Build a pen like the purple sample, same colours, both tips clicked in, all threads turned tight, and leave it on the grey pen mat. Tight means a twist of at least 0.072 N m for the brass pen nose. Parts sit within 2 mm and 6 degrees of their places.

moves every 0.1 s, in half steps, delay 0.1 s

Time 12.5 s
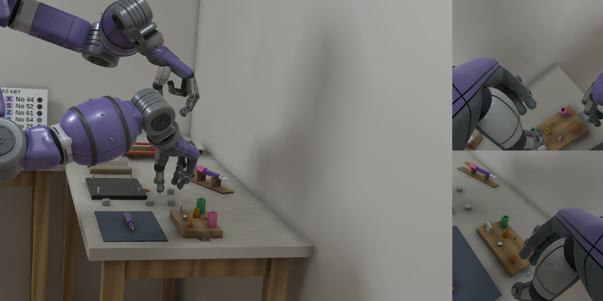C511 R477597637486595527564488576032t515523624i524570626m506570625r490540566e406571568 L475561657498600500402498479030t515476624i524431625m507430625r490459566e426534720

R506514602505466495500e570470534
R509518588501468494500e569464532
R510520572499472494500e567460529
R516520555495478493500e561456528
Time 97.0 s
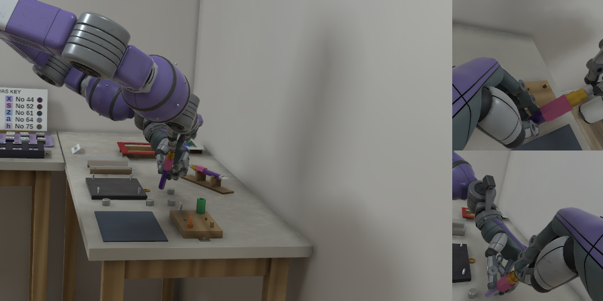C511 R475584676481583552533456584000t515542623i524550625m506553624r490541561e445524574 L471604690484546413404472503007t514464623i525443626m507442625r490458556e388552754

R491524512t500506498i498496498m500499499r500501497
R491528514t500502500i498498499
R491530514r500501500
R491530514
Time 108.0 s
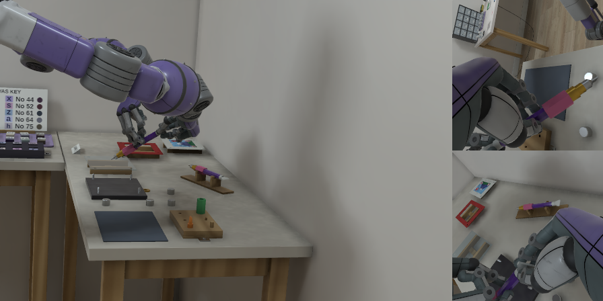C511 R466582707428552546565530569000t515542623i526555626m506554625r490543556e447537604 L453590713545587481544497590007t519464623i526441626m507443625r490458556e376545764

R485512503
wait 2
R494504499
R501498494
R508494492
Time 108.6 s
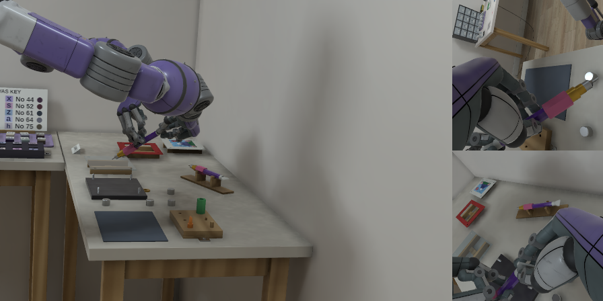C511 R466582706427552545565531569000t515542623i526555626m506554625r490543556e447537604 L453589713545587481544497590007t518464623i526441626m507443625r490458556e376545764

R512494492
R508496494
R505496497t501505498i497493498m500497499
Rt501507498m500496499
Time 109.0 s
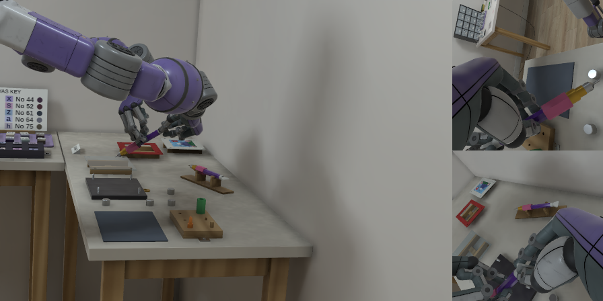C511 R468581705427552545565531570000t515541624i525554626m506554625r490543556e448537604 L454588712546587480544497590007t517464623i526442626m507442625r490458556e376545764

Rt501508497i497492497m500495498
Rt501509497
R502500498
R502500498500500500500t501507498i498493498
Rt500502499i499498499m500499499
Rt500499500i500501500m500501500
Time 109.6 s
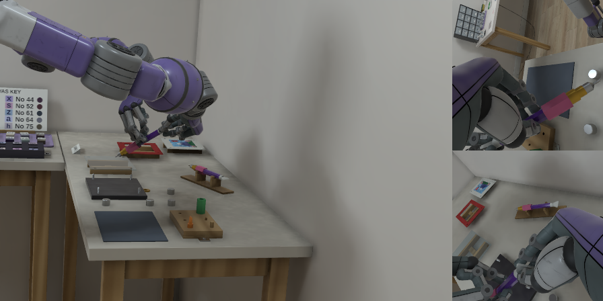C511 R468581705427552545565531570000t515541624i525554627m506554626r490543556e448537604 L454588712546587480544497590007t517464623i526442626m507442625r490458556e376545764

Rt500498500m500501500
Rt500498500i500502500m500502500
Rt500497500i499502500m500502500
Rt500494500i500506499m500506499r500499501
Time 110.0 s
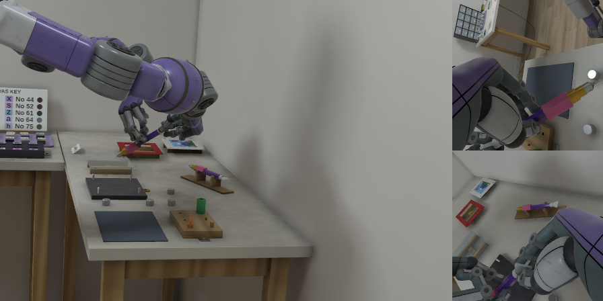C511 R468581705427552545565531570003t514539624i525557627m506556626r490543556e448537604 L454589712546587480544497590007t517464623i526442626m507443625r490458556e376545764

Rt500488501i499512499m500513499r500499505
Ri499510499m500514499r500498506
Rm500509500r500498506
Ri500501500m500501500r500499505
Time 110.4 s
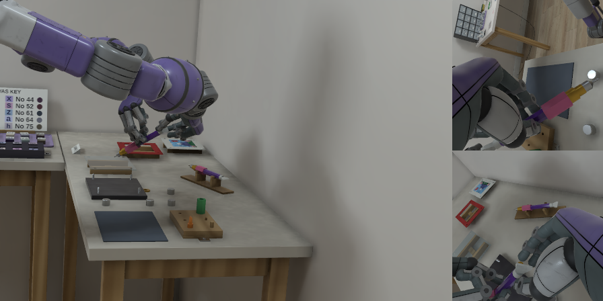C511 R468581705427552545565531570025t514528624i524567626m506569625r490541561e448537604 L454589712546587480544497590007t517464623i526442626m507443625r490458556e376545764

Rm500497500
R502498498r500500502
R519486490r500500501
R536474475498500498500r500500501
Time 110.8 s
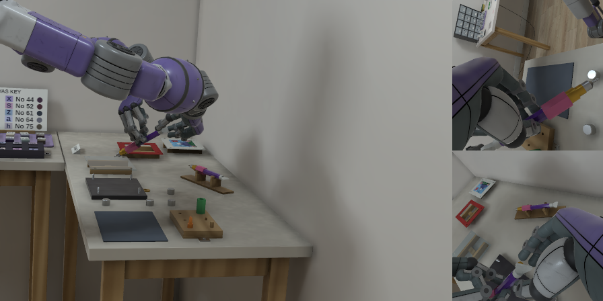C511 R469580705427552544565531570026t514526625i524567626m506567625r490540565e448537604 L454589712546587480544497590007t517464623i526442626m507443625r490458556e376545764

R545476453496500491500e510472476
R547486429491500484500e510468457
R549492411486498478500e507468442
R550494398483498474500e502468435 L499500496500496502500
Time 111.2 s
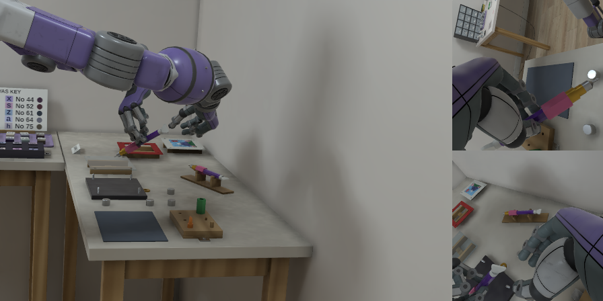C511 R479576693432560542567529568026t514526625i524567626m506567625r490540566e449532599 L454589712546587480544497590007t517464623i526442626m507443625r490458556e376545764

R548500394483498474500e497472434 L500510482496480507500
R551496393484498472500e492470437 L502518464493460513500
R551502393484498472500e489476440 L500530445489440520500
R550498396484498472500e488476444 L503532433486426524500
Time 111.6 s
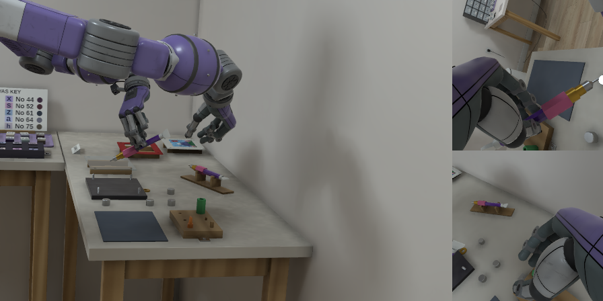C511 R490577670445577533572523566026t514526625i524567626m506567625r490540566e449525585 L454592707543589486525503597007t517464623i526442626m507443625r490458556e375547764

R538500414487498477500 L502534427484420525500
R528498439489498483500 L504534427484420525500
R515500471 L504534427484420525500e498560456
L504536429485420523500e496576436
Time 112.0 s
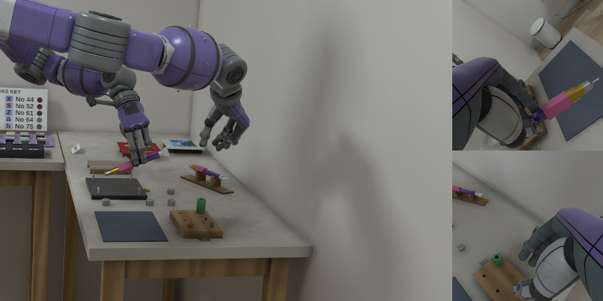C511 R498577653458587525574517565026t514526625i524567626m506567625r490540566e446522575 L454599693530596498467512594007t517464623i526442626m507443625r490458556e374553760

R500500502500500500500 L505536431485422523500e494584419
R498500502 L506534436485424523500
R498502500 L504536437486426524500
L503538441487430522500
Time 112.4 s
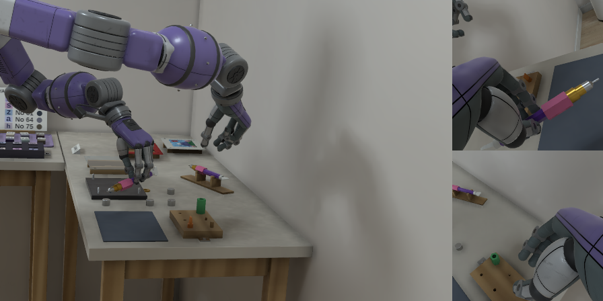C511 R498577653458587525574517565026t514526625i524567626m506567625r490540566e446521575 L454607678512599498420511559007t517464623i526442626m507443625r490458556e373570744

L504542448489436520500
L503548451490442518500
L501554467495460513500
L500558484499480506500
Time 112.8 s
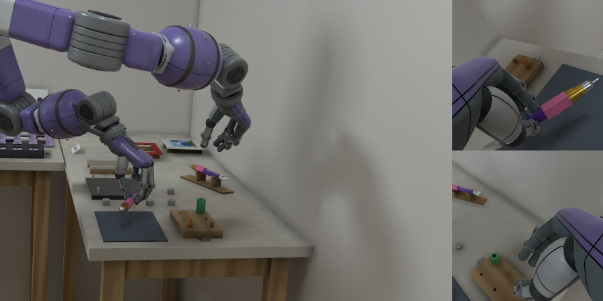C511 R498577653458587525574517565026t514526625i524567626m506567625r490540566e446521575 L454616667500600492402501518007t517464623i526442626m507443625r490458556e372582722

L499550494500492502500
L500536498
L500518498
hold
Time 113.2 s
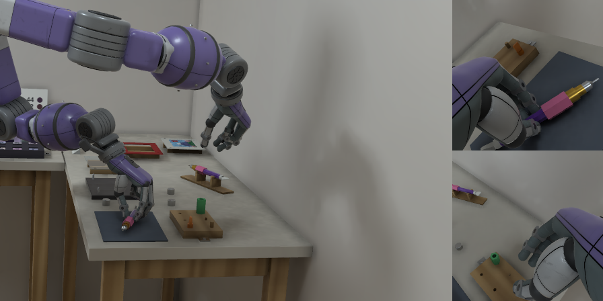C511 R498577653458587525574517565026t514526625i524567626m506567625r490540566e446521575 L455626666499600492401500512007t517464623i526442626m507443625r490458556e370584717

L498502500
hold
Lt505466482i494521491m498519490
Lt502487496i498507498m499507497
Lt500501500i501500500m500499500
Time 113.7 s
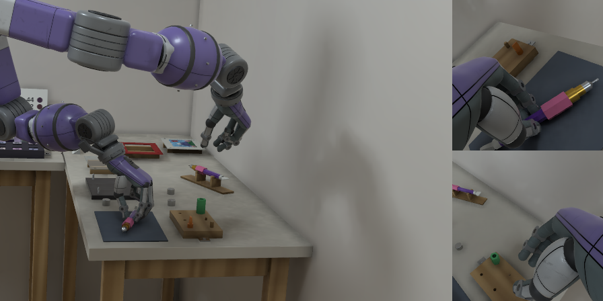C511 R498577653458587525574517565026t514526625i524567626m506567625r490540566e446521575 L454626666499600492401500513007t517464623i523441626m506442625r490458556e370584716

Lt500501500i502499500
Lt500501500i501498500m501498500
Lt500501500i500498500m500498500
Lt500504499i500494499m500495499r500501501
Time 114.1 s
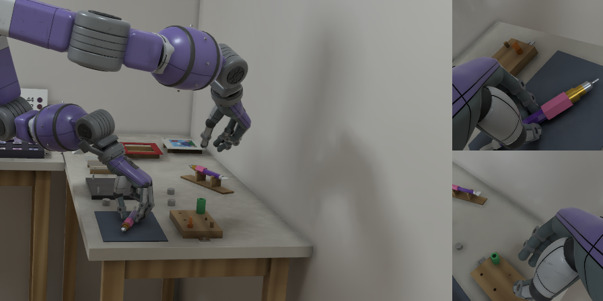C511 R498577653458587525574517565026t514526625i524567626m506567625r490540566e446521575 L454626666499600492401500513013t517467624i525439626m507440625r490458556e370584716

Lt499511500i499490499m500490500r500501505
Lt499511500i499490499m500490500r500502506
Lt499507501i499494500r500502506
Lr500501505
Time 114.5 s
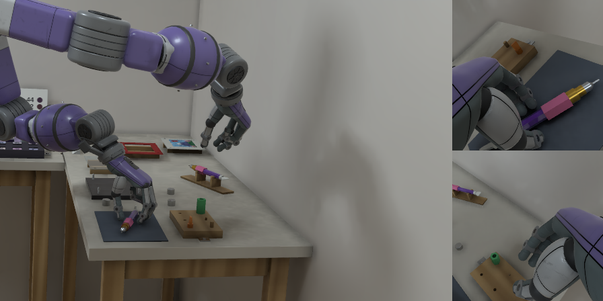C511 R498577653458587525574517565026t514526625i524567626m506567625r490540566e446521575 L454626666499600492401500513032t516477624i524429625m507431625r490459561e369584716

hold
Lt499500500
Lr500500501
L500496502
L497474503
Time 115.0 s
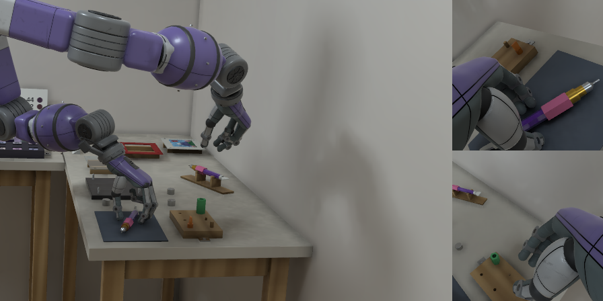C511 R498577653458587525574517565026t514526625i524567626m506567625r490540566e446521575 L454626666499600492401500513034t515478624i524428626m507429625r490460565e370584716

L493450505
L481428510
L472420516
L469426520
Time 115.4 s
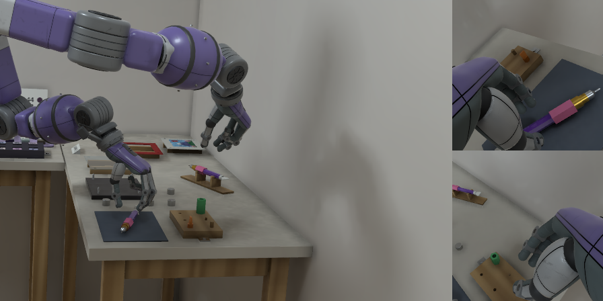C511 R498577653458587525574517565026t514526625i524567626m506567625r490540566e446521575 L452616667499600492401500513034t515478624i524428626m507429625r490460566e369583718

L472440516e501494523
L483466511
hold
hold
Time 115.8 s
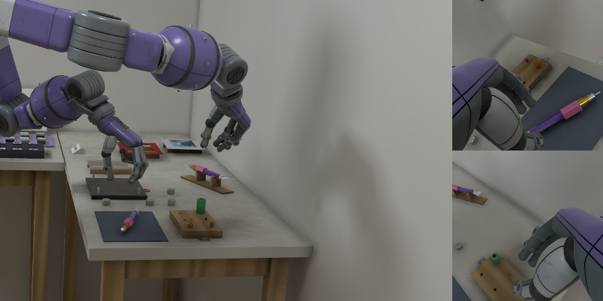C511 R498577653458587525574517565026t514526625i524567626m506567625r490540566e446522575 L447603670499600492401500513034t515478624i524428626m507429625r490460566e369582723

hold
hold
hold
hold
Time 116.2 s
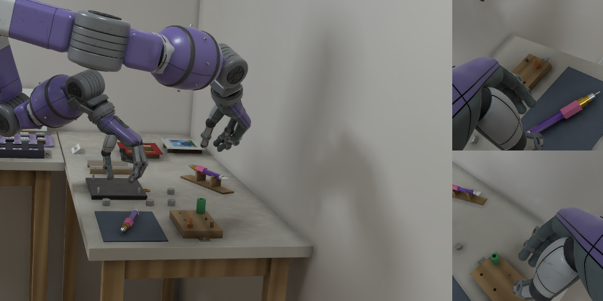C511 R498577653458587525574517565026t514526625i524567626m506567625r490540566e446521575 L447603670499600492401500513034t515478624i524428626m507429625r490460566e369582722

hold
hold
hold
hold
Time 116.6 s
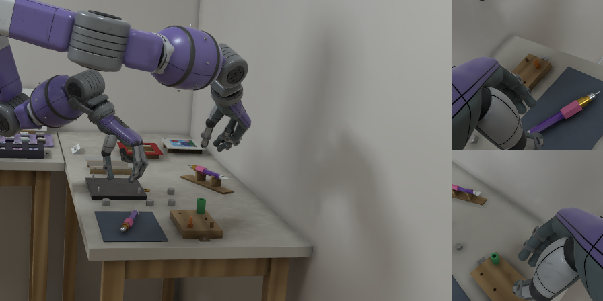C511 R498577653458587525574517565026t514526625i524567626m506567625r490540566e446521575 L447603670499600492401500513034t515478624i524428626m507429625r490460566e369582722

done
